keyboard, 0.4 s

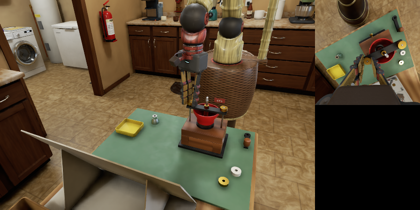R 104 368 649, 0 100 0, 66 0 -75, 24. Camera 1399, -3 51 86, 100 5 0

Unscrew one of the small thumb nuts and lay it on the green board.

> q5 z10
